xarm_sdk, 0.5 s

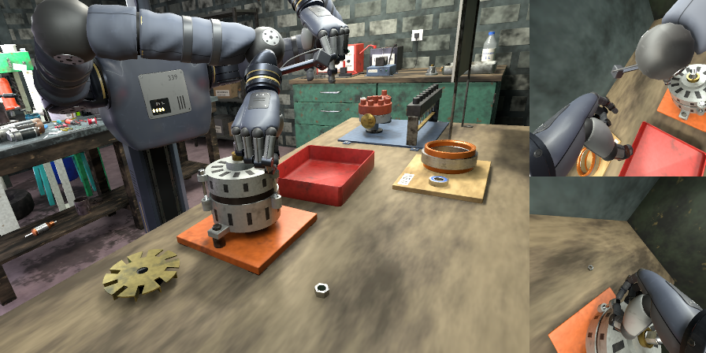R 583 -23 141, 0 0 -100, 65 -76 0, 1, tips 18 34 106, 18 57 109, 6 44 74, -10 40 66, -21 39 60. L 511 180 274, 0 0 -100, -97 25 0, 45, tips 15 -6 125, 15 -87 125, 6 -44 74, -10 -40 66, -21 -39 60. Camera 1002 -344 345, -75 55 -37, 62 78 -9
right.set_servo_cartesian([582.7, -22.7, 141.5, -179.9, -0.1, 40.7])
right.set_gripper_position(10)
right.move_thumb(17.6, 33.9, 106.3)
right.move_index(18.4, 56.6, 108.6)
right.move_middle(6.3, 43.6, 73.8)
right.move_ring(-9.9, 40.4, 66.1)
right.move_little(-21.3, 38.7, 59.6)
left.set_servo_cartesian([511.1, 179.7, 273.8, 179.8, -0.2, -104.6])
left.set_gripper_position(394)
left.move_thumb(15.0, -6.0, 124.6)
left.move_index(15.1, -87.5, 125.2)
left.move_middle(6.3, -43.6, 73.8)
left.move_ring(-9.8, -40.0, 66.4)
left.move_little(-21.3, -39.1, 59.7)

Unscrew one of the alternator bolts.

right.set_servo_cartesian([584.9, -23.1, 141.5, -180.1, -0.1, 102.5])
right.set_gripper_position(0)
right.move_thumb(18.7, 46.2, 100.3)
right.move_index(20.3, 46.3, 102.1)
right.move_middle(6.3, 43.7, 68.1)
right.move_ring(-9.8, 40.4, 60.3)
right.move_little(-20.2, 39.9, 55.1)
left.set_servo_cartesian([511.4, 179.5, 273.7, 179.8, -0.1, -104.6])
left.move_thumb(15.0, -6.3, 124.6)
left.move_index(15.2, -87.5, 125.1)
left.move_middle(6.3, -43.6, 73.9)
left.move_ring(-9.9, -40.6, 66.2)
left.move_little(-20.7, -38.8, 59.7)
